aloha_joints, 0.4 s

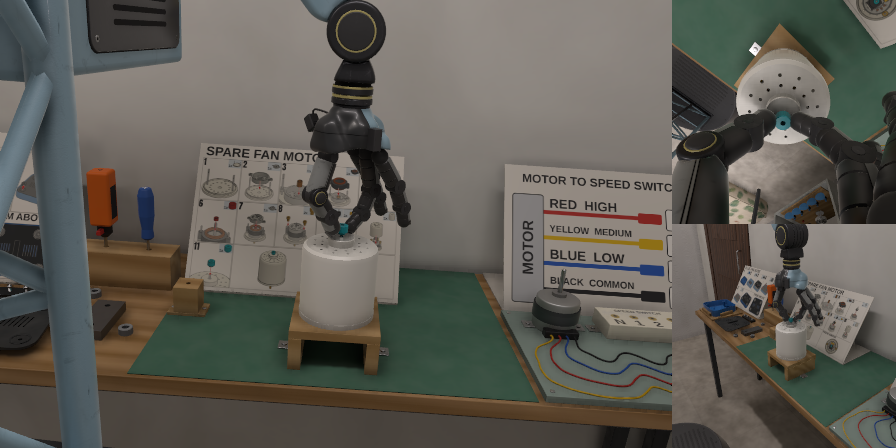R joints -13 64 -46 117 -100 -41 140, 565 -234 1008, 0 0 -100, 67 -75 0, 13, tips 0 -20 176, 30 104 172, 0 16 178, -30 100 174. Torso joints 799. Base. Camera -286 -278 1285, 95 6 -32, 9 -99 6
[-0.223, 1.119, -0.798, 2.037, -1.743, -0.713, 2.438, 0.09, 0.000, -0.020, 0.176, 0.030, 0.104, 0.172, 0.000, 0.016, 0.178, -0.030, 0.100, 0.174, 0.799, 0.000, 0.000, 0.000]

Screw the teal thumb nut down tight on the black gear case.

[-0.166, 1.066, -0.722, 2.039, -1.805, -0.637, 1.765, 0.00, 0.000, -0.017, 0.174, 0.030, 0.100, 0.174, 0.000, 0.008, 0.175, -0.030, 0.101, 0.174, 0.797, 0.000, 0.000, 0.000]
